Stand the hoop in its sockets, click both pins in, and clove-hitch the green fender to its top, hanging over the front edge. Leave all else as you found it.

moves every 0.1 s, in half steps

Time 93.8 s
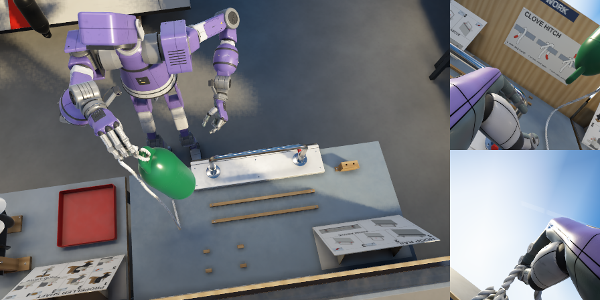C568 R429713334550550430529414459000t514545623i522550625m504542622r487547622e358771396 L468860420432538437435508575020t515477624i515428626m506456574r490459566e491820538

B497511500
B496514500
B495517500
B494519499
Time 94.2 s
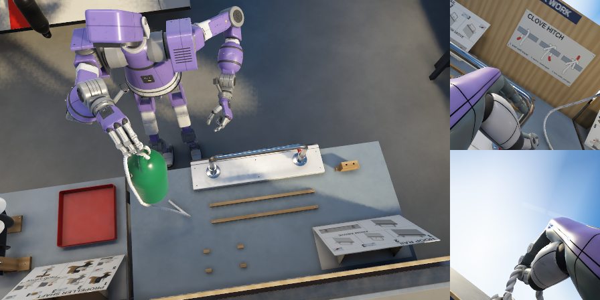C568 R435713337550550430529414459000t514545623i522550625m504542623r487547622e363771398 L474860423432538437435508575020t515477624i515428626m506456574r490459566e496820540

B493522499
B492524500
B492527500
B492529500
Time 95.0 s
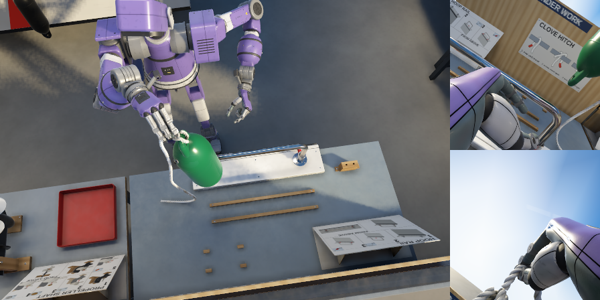C568 R459713348550550430529414459000t514545623i522550625m504542622r487547622e386771409 L498860433432538437435508576020t515477624i515428626m506456574r490459566e519820551

B488537499
B488539500
B488540500
B488540500
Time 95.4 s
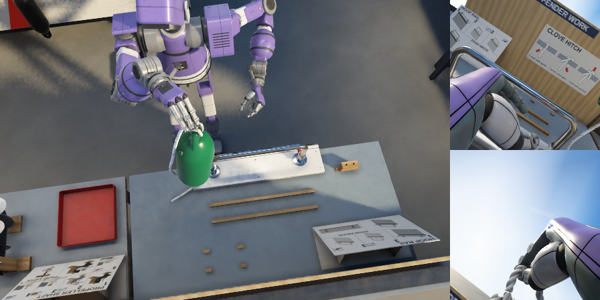C568 R474713355550550430529414459000t514545623i522550625m504542622r487547622e401771416 L513860441432538437435508576020t515477624i515428626m506456574r490459566e534820558

B488541499
B487542499
B487541499
B487540500
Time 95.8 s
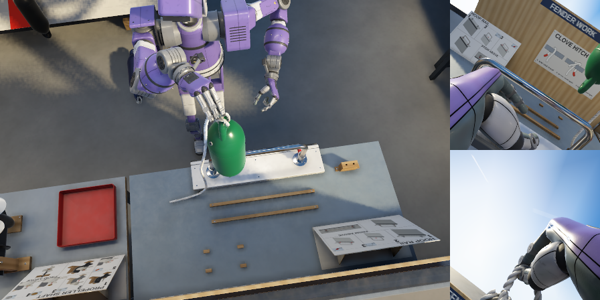C568 R491713362550550429529414459000t514545623i522550625m504542622r487547622e417771423 L530860448432538438435508576020t515477624i515428626m506456574r490459566e551820565

B488540500
B488540500
B488539499
B488538499
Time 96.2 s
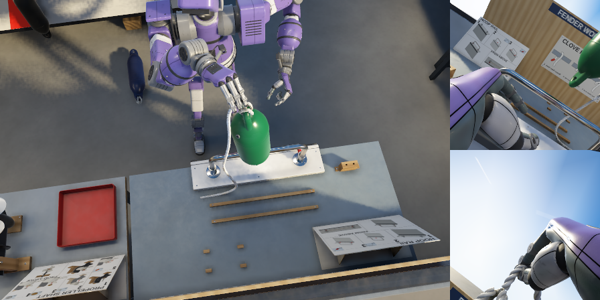C568 R506713369550550429529414459000t514545623i522550625m504542622r487547622e433771431 L546860455432538438435508576020t515477624i515428626m506456574r490459566e567820572

B489536499
B490535500
B490534500
B490531500
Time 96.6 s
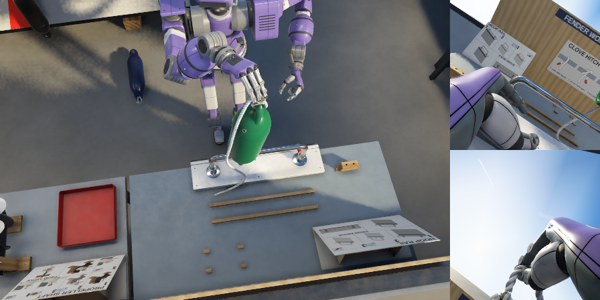C568 R520713375550550429529414459000t514545623i522550625m504542622r487547622e447771437 L559860461432538438435508576020t515477624i515428626m506456574r490459566e581820578

B491530499
B492528499
B492525500
B493523500
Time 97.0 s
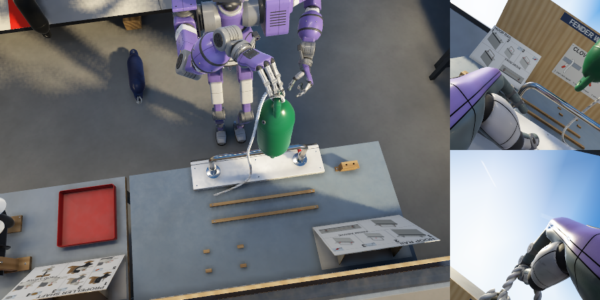C568 R531713380550550429529414459000t514545623i522550625m504542622r487547622e459771442 L570860466431538438435508576020t515477624i515428626m506456574r490459566e592820583

B494520500
B495517500
B495514500
B496511500
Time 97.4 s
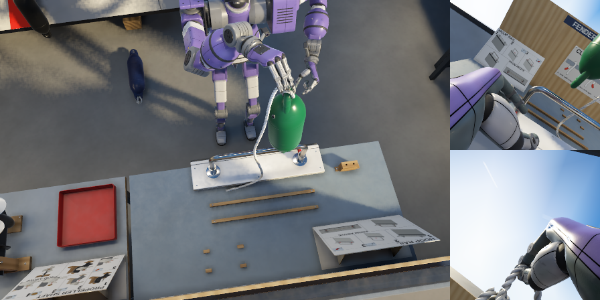C568 R537713384550550429529414459000t514545623i522550625m504542622r487547622e466771446 L577860469431538438435508576020t515477624i515428626m506456574r490459566e600820587

B497509500
B499506500
hold
hold
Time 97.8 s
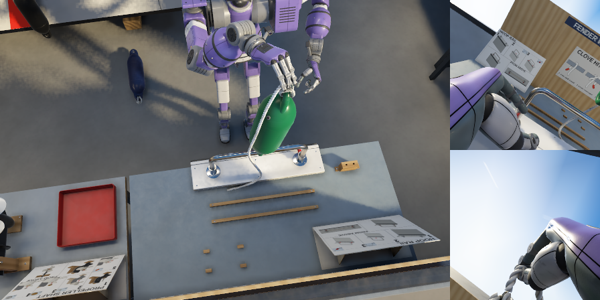C568 R539713384550550429529414459000t514545623i522550625m504542622r487547622e468771447 L579860470431538438435508576020t515477624i515428626m506456574r490459566e602820588

hold
R499496504
hold
hold
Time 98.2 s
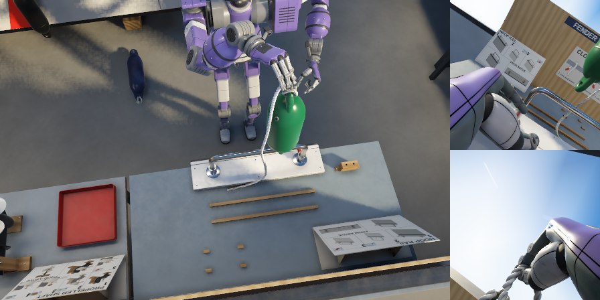C568 R539713384550550429529414459000t514545623i522550625m504542623r487547622e468771447 L578860470431538438435508576020t515477624i515428626m506456574r490459566e602820588

hold
hold
hold
hold
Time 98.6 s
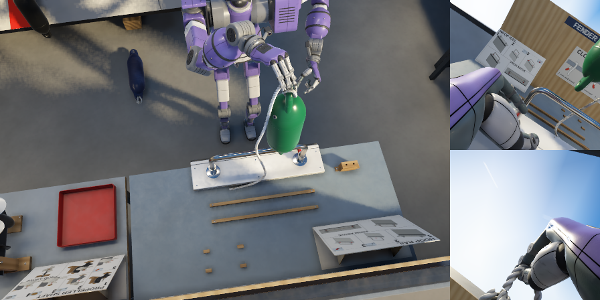C568 R539713384550550429529414459000t514545623i522550625m504542622r487547622e468771447 L578860470431538438435508576020t515477624i515428626m506456574r490459566e602820588

hold
Lt500503501i500497501m500500503
Lt500512502i501487502m499499516r500502510
Lt500524501i501476500m498482538r499493535
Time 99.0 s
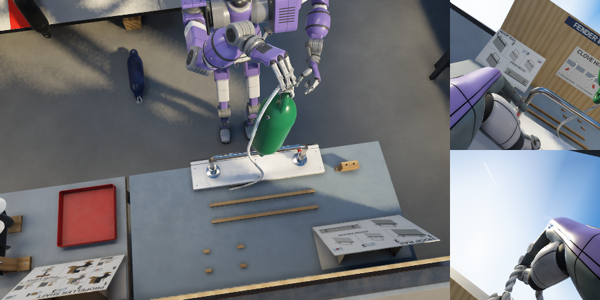C568 R539713384550550429529414459000t514545623i522550625m504542622r487547622e468771447 L578860470431538438435508576031t515484626i516420627m506457584r490461572e602820588

Lt500529498i504473498m497449546r498467553
Lt500524497i504480497m499444535r498440544
Li505489497m500456513r499445522
Lm501478501r499465503
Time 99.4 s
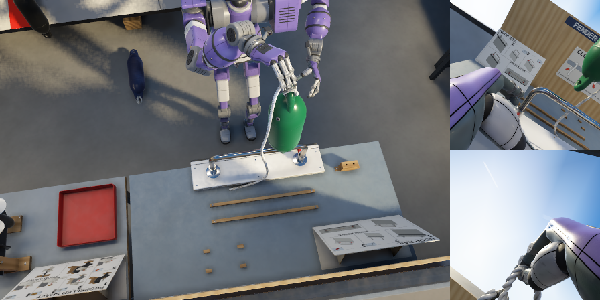C568 R539713384550550429529414459000t514545623i522550625m504542623r487547622e468771447 L578860470431538438435508576096t515512623i520396625m504400626r488404623e602820588

Lm500491499r499484498
Li500497499
Lr500496499
hold
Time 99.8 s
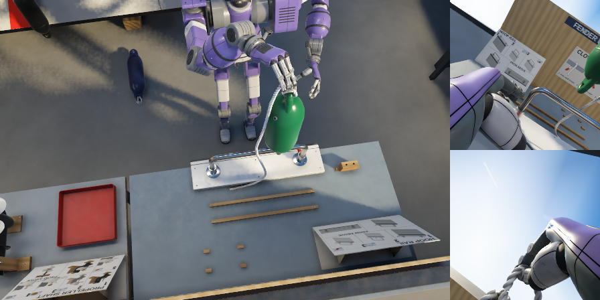C568 R539713384550550429529414459000t514545623i522550625m504542622r487547622e468771447 L578860470431538438435508576096t515512623i521396625m504394625r487394621e602820588

hold
hold
hold
hold
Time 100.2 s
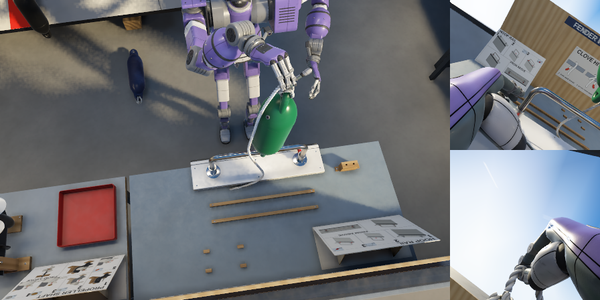C568 R539713384550550429529414459000t514545623i522550625m504542622r487547622e468771447 L578860470431538438435508576096t515512623i521395625m504394625r488393621e602820588

hold
hold
hold
hold
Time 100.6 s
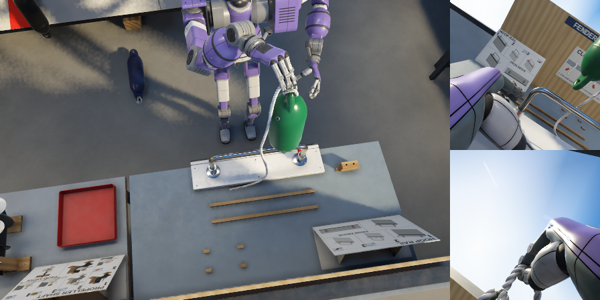C568 R539713384550550429529414459000t514545623i522550625m504542622r487547622e468771447 L578860470431538438435508576096t515512623i521395625m504394625r488393621e602820588

hold
hold
hold
hold
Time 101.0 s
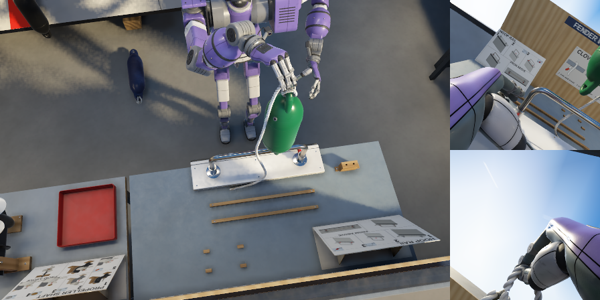C568 R539713384550550429529414459000t514545623i522550625m504542622r487547622e468771447 L578860470431538438435508576096t515512623i521395625m504394625r488393621e602820588

hold
hold
hold
hold
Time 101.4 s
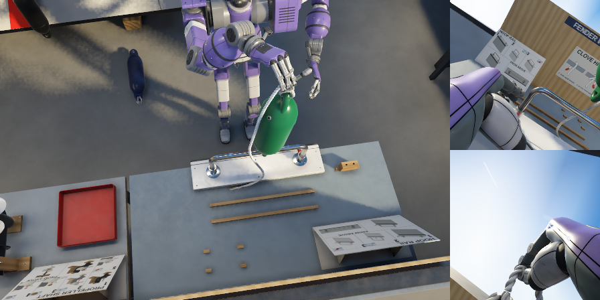C568 R539713384550550429529414459000t514545623i522550625m504542622r487547622e468771447 L578860470431538438435508576096t515512623i521395625m504394625r488393621e602820588

hold
hold
hold
hold
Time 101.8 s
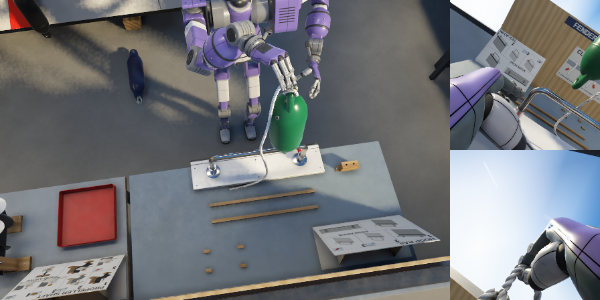C568 R539713384550550429529414459000t514545623i522550625m504542622r487547622e468771447 L578860470431538438435508576096t515512623i521395625m504394625r488393621e602820588

hold
hold
R498496512502498500500 L493516483500502500500t500491502i500505501m500504500r500505500
R496498525502496500500 L488532463500504500500t500485502i500510501m500510500r500510500
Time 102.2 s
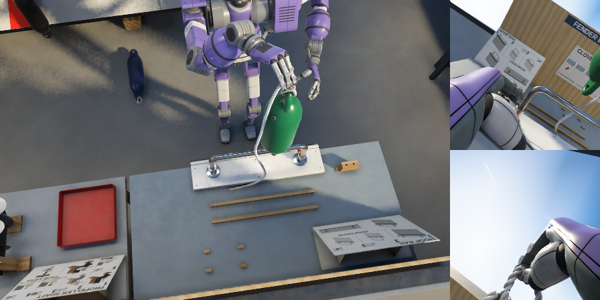C568 R539713386550550430529414459000t514545623i522550625m504542622r487547622e468771446 L577862467431538438436508577096t515508624i521399626m504396625r488396621e602822587

R495498531502494502500 L487540451500506500500t500484501i500511500m500512500r500512500
R496498529502494502500e480500499 L487540453500506500500t500489500m500512500r500512500
R494496529502494502500e476494500 L487540455500506500500t500492499i500507499m500512500r500512500
R495496531502494502500e476494502 L485540456500506500500m500510500r500505500
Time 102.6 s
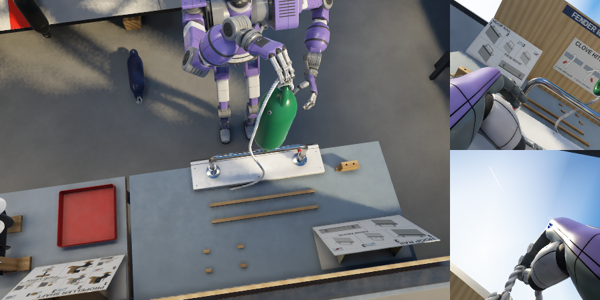C568 R538714392553552432532414460000t514545623i522550625m504542622r487547622e464772446 L575871457428537441440508579067t515493624i521410625m504411625r488412621e605833576

R495494531502494500500e478494501 L485540456500506500500t500497500i500506500m500505500r500505500
R497496531502494500500e478494501 L487540455t500496500i500502500m500501500
R496500527502494502500e478494501 L487540455502504498500t501487499i500507500m500502499
R494494529502494502500e478490503 L483534454500506498500t500497500i500502500m500501500
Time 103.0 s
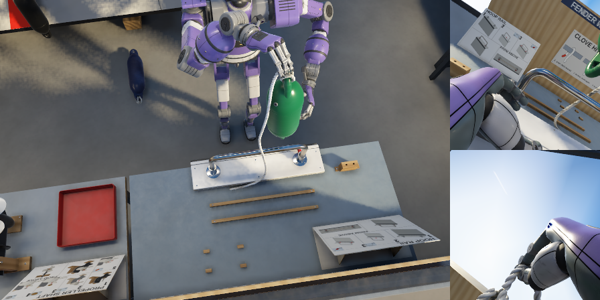C568 R538713398555552435534415461000t514545623i522550625m504542623r487547622e460771446 L571879448426537444443508582054t515485624i521417625m504415625r488415621e606841565

R494496529502494502500e478490503 L479530455500506498500t500503500
R496500527502494502500e480494503 L478526459500506500500
R495494531502494500500e479488505 L475520457498506500500
R495496531502494502500e481488505 L474516459498506498500
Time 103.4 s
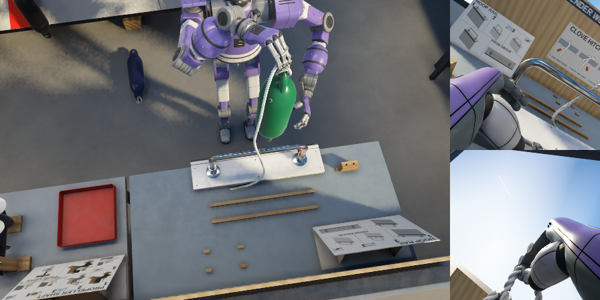C568 R537714404558553438536415461000t514545623i522550625m504542623r487547622e456769446 L566885439423537447447509584059t515490624i521416625m504416625r488415621e607846554

R494498529504494501500e484494502 L469514458500506498500
R494496529502494502500e490498501 L467510458500506498500
R497496531502494502500e492498501 L467510458498506498500
R498496529502494500500e492498501 L468508460498506498500
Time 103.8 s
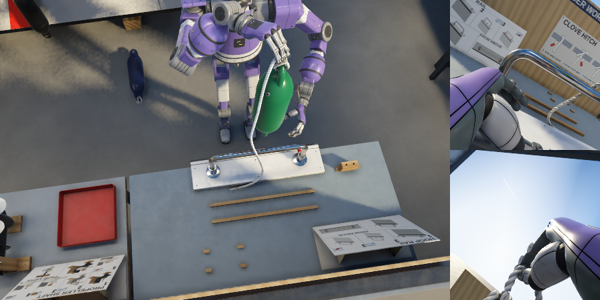C568 R536714409560554441539416462000t514545623i522550625m504542623r487547622e453769447 L559887430421537450451511586059t515490624i521416625m504416625r488415621e605851544

R497498519 L468510460498506498500
R497494509 L467508458498506498500
L467510458498506498500
L470510460500504498500
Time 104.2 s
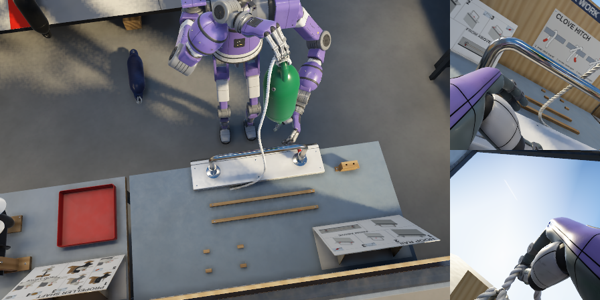C568 R536714411560554442539416462000t514545623i522550625m504542623r487547622e452769447 L552889421420537453455513588059t515490624i521416625m504416625r488415621e603854533

L480506477500502498500
L493502493
hold
hold
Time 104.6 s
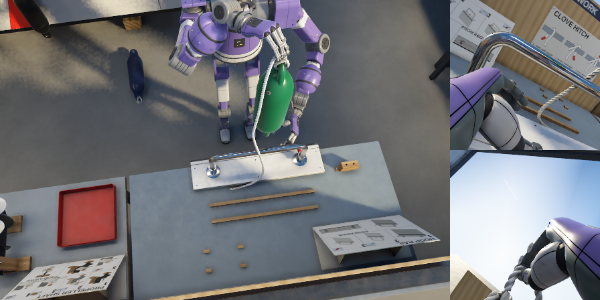C568 R536714411560554442539416462000t514545623i522550625m504542623r487547622e452769447 L551890419420537454455513588059t515490624i521416625m504416625r488415621e602855530

hold
hold
hold
R500498502
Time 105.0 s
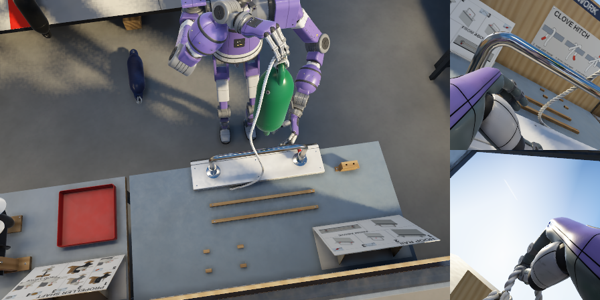C568 R536714411560554442539416462000t514545623i522550625m504542623r487547622e452769447 L551890419420538454455513588059t515490624i521416625m504416625r488415621e602855530

hold
hold
hold
hold
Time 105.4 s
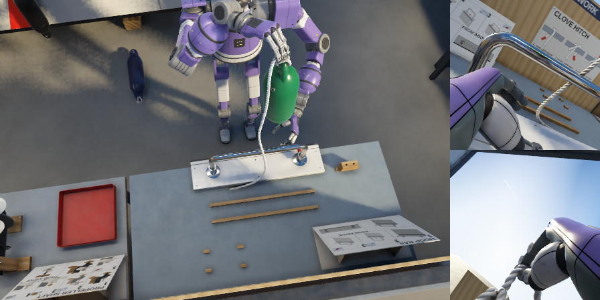C568 R536714411560554442539416462000t514545623i522550625m504542623r487547622e452769446 L551890419420538454455513588059t515490624i521416625m504416625r488415621e602855530

hold
hold
hold
hold
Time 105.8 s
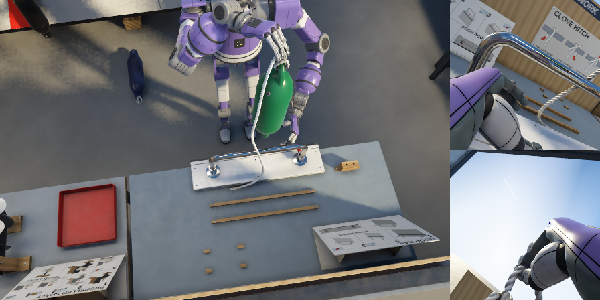C568 R536714411560554442539416462000t514545623i522550625m504542623r487547622e452769446 L551890419420538454455513588059t515490624i521416625m504416625r488415621e602855530

hold
hold
hold
hold
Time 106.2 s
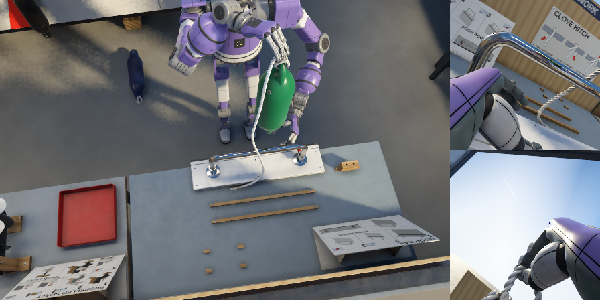C568 R536714411560554442539416462000t514545623i522550625m504542623r487547622e452769446 L551890419420538454455513588059t515490624i521416625m504416625r488415621e602855530

hold
hold
hold
hold
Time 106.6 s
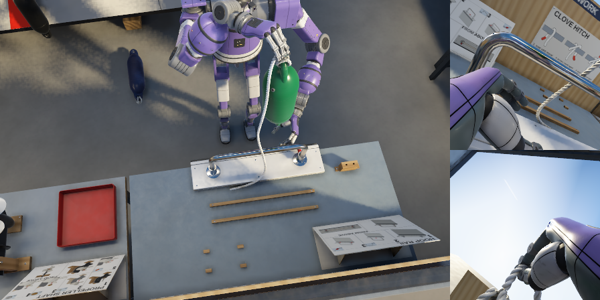C568 R536714411560554442539416462000t514545623i522550625m504542623r487547622e452769446 L551890419420538454455513588059t515490624i521416625m504416625r488415621e602855530

hold
hold
hold
hold
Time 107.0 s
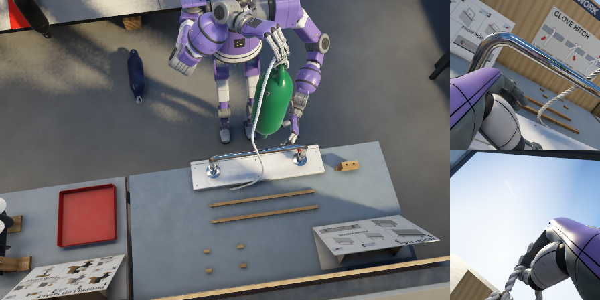C568 R536714411560554442539416462000t514545623i522550625m504542623r487547622e452769446 L551890419420538454455513588059t515490624i521416625m504416625r488415621e602855530

hold
hold
hold
hold
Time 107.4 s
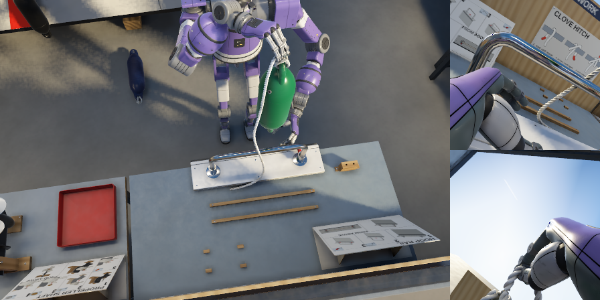C568 R536714411560554442539416462000t514545623i522550625m504542623r487547622e452769446 L551890419420538454455513588059t515490624i521416625m504416625r488415621e602855530

hold
hold
hold
hold
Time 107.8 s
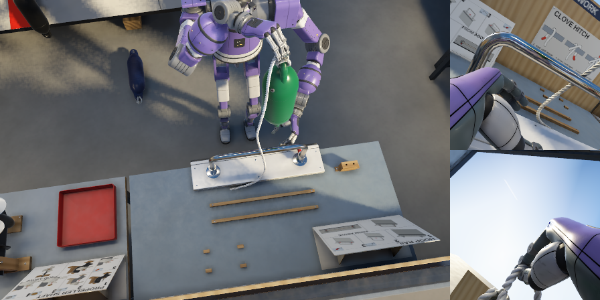C568 R536714411560554442539416462000t514545623i522550625m504542623r487547622e452769446 L551890419420538454455513588059t515490624i521416625m504416625r488415621e602855530

hold
hold
hold
hold
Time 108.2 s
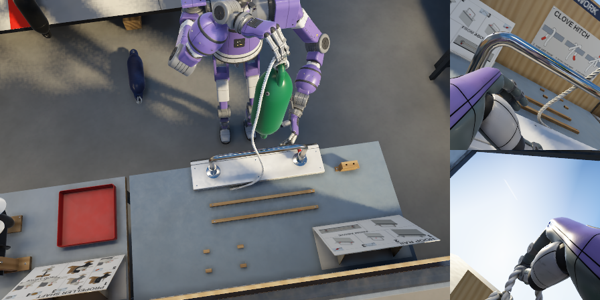C568 R536714411560554442539416462000t514545623i522550625m504542623r487547622e452769446 L551890419420538454455513588059t515490624i521416625m504416625r488415621e602855530

hold
hold
hold
hold
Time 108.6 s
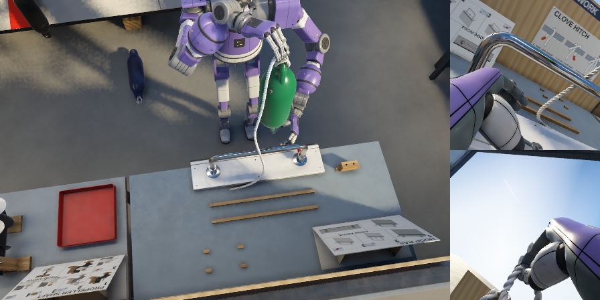C568 R536714411560554442539416462000t514545623i522550625m504542623r487547622e452769446 L551890419420538454455513588059t515490624i521416625m504416625r488415621e602855530

hold
hold
hold
hold
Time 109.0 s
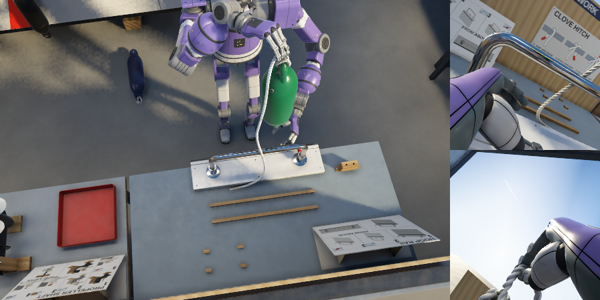C568 R536714411560554442539416462000t514545623i522550625m504542623r487547622e452769446 L551890419420538454455513588059t515490624i521416625m504416625r488415621e602855530

hold
hold
hold
hold
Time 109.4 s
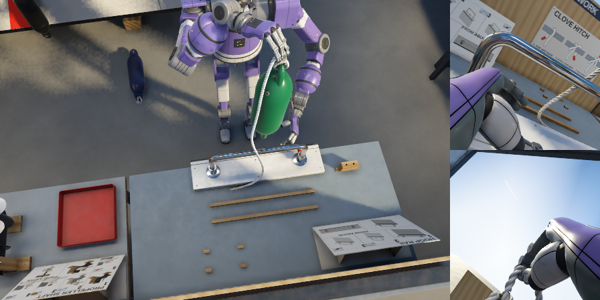C568 R536714411560554442539416462000t514545623i522549625m504542623r487547622e452769446 L551890419420538454455513588059t515490624i521416625m504416625r488415621e602855530

hold
hold
hold
hold
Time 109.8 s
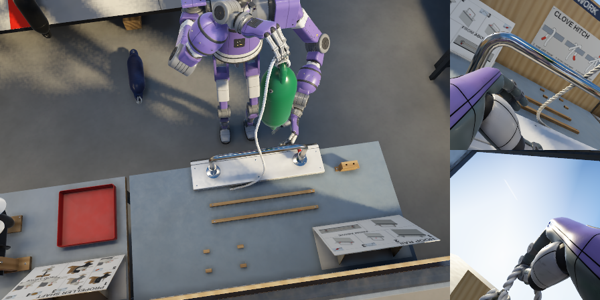C568 R536714411560554442539416462000t514545623i522550625m504542623r487547622e452769446 L551890419420538454455513588059t515490624i521416625m504416625r488415621e602855530

hold
hold
hold
hold
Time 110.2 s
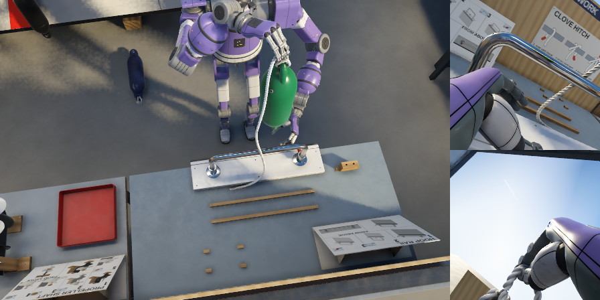C568 R536714411560554442539416462000t514545623i522550625m504542623r487547622e452769446 L551890419420538454455513588059t515490624i521416625m504416625r488415621e602855530

hold
hold
hold
hold
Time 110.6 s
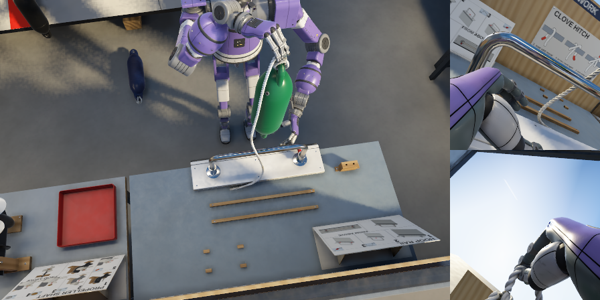C568 R536714411560554442539416462000t514545623i522550625m504542623r487547622e452769446 L551890419420538454455513588059t515490624i521416625m504416625r488415621e602855530

hold
hold
hold
hold
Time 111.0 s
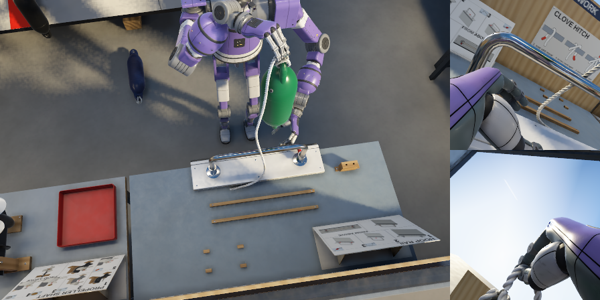C568 R536714411560554442539416462000t514545623i522550625m504542623r487547622e452769446 L551890419420538454455513588059t515490624i521416625m504416625r488415621e602855530

L490504475497496507500t500498500i500501500m500501500r500501500
L482506450494490513500t500499500r500505500
L476508437494488515500t501487500i500507500m500504500
L476510437494486515500t500498500i500502500m500502500r500502500
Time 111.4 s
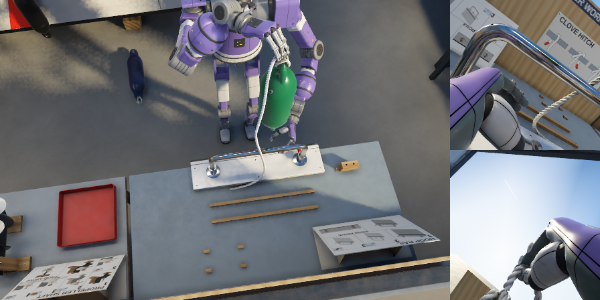C568 R536714411560554442539416462000t514545623i522549625m504542623r487547622e452769446 L547891409420529448449512585051t515484624i521420625m504418625r488419621e595860524

L476510437494486515500t500492500i500505500m500503500r500502500
L477508439494486515500t500503500i501500500m500502500
L475506441494488513500
L474506445494490511500t500503500i500499500
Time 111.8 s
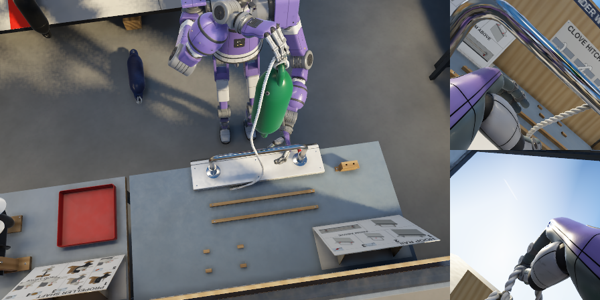C568 R536714411560554441539416462000t514545623i522549625m504542623r487547622e452769447 L542892395422517439440510580049t515485624i521421625m504420626r488420622e582864513

L471504454497492509500
L470500460499494506500
L467498467
L465498469
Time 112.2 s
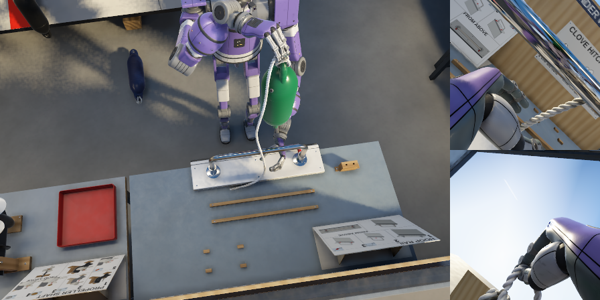C568 R536714411560554442539416462000t514545623i522549625m504542623r487547622e452769446 L536892387424514437437508578050t515486624i521421625m504420626r488420622e573864504

L463498471
L466496473
L479498483
L493498493
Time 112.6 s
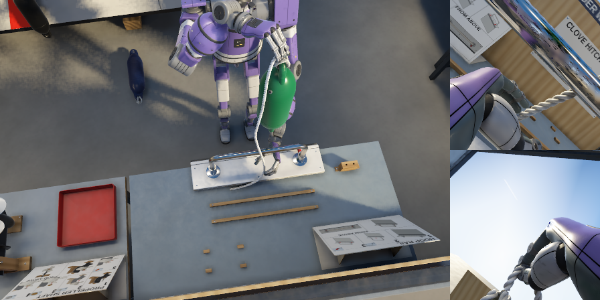C568 R536714411560554442539416462000t514545623i522549625m504542623r487547622e452769446 L530892382424514437437509577050t515486624i521421625m504420626r488420622e567863498

hold
hold
hold
Lt500497500i500503500m500503500r500503500
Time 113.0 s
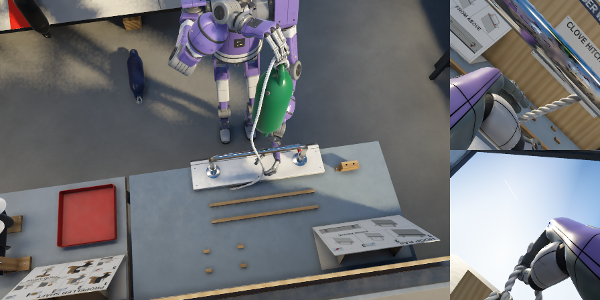C568 R536714411560554442539416462000t514545623i522549625m504542623r487547622e452769446 L530892382424514437437508577050t515486624i521421625m504420626r488420622e567863498

Lt500495500i500505500m500505500r500505500
Lm500505500
Lt500496500i500505500m500505500r500505500
Lt500496500i500505500m500505500r500505500
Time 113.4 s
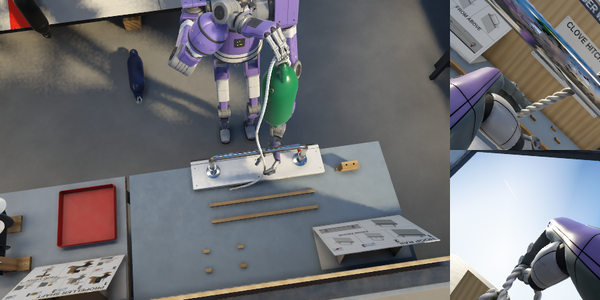C568 R536714411560554442539416462000t514545623i522549625m504542623r487547622e452769446 L530892382424514437437508577039t515480624i521427625m504426626r488426622e567863498

Lt500496500i500505500m500505500r500505500
Lt500496500i500505500m500505500r500505500
Lt500496500i500505500m500505500r500505500
Lt500496500i500505500m500505500r500505500
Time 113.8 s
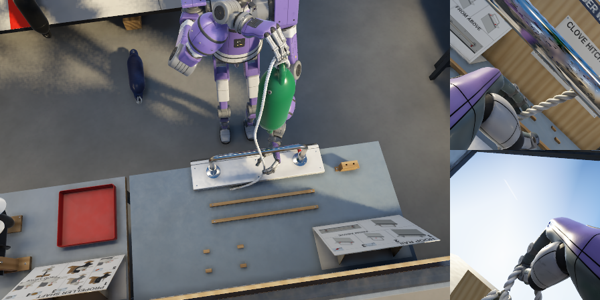C568 R536714411560554442539416462000t514545623i522549625m504542623r487547622e452769446 L530892382424514437437508577028t515476624i521433625m504433626r488433622e567863498

Lt500496500i500505500m500505500r500505500
Lt500496500i500505500m500506500r500505500
Lt500495500i500505500m500506500r500505500
Lt499495500i500505500m500506500r500505500
